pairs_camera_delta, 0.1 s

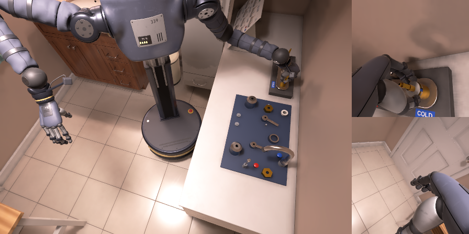R -435 45 807, 8 48 87, 21 85 -49, 96, tips 15 -12 123, 21 106 124, 4 106 125, -13 107 122, -28 104 102. L 615 -211 1110, 7 45 89, -97 22 -3, 24, tips 14 -27 124, 24 -66 126, 6 -66 125, -11 -43 55, -22 -42 51. Base. Camera 1011, -8 -48 -87

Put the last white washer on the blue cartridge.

R: thumb thumb_x=+0 thumb_y=+0 thumb_z=+0 | L: position x=-1 y=+2 z=+3 grip=-1 thumb thumb_x=+0 thumb_y=+1 thumb_z=+0 index index_x=+0 index_y=-1 index_z=+0 middle middle_x=+0 middle_y=-1 middle_z=+0 ring ring_x=+0 ring_y=+0 ring_z=+0 little little_x=+1 little_y=+1 little_z=+1 | base forward=+0 left=+0 turn_left=+0.0
